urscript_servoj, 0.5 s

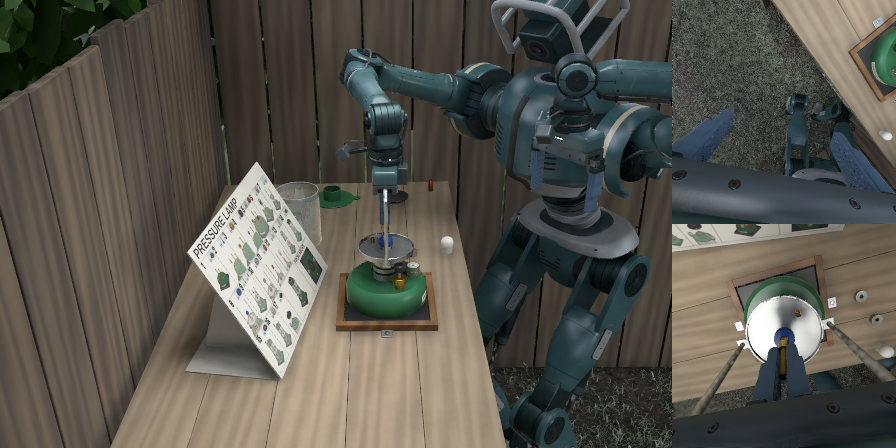R joints 111 19 -102 89 -70 86 105, 466 -41 209, 1 -1 -100, -61 -79 0, 8. L joints -8 126 37 119 -46 93 -135, 314 273 332, 0 0 -100, 0 -100 0, 110. Torso joints 350. Base. Camera 1272 1048 881, -48 -75 -45, -83 55 -4
servoj([1.9430, 0.3238, -1.7755, 1.5454, -1.2271, 1.5049, 1.8277]) # right
rq_move(237) # right
servoj([-0.1373, 2.1950, 0.6476, 2.0806, -0.8098, 1.6162, -2.3602]) # left
rq_move(0) # left
set_torso([0.350])
set_base([0.000, 0.000, 0.0000])

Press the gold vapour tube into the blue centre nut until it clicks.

servoj([1.9261, 0.3257, -1.7860, 1.5576, -1.2434, 1.4849, 1.8348]) # right
rq_move(254) # right
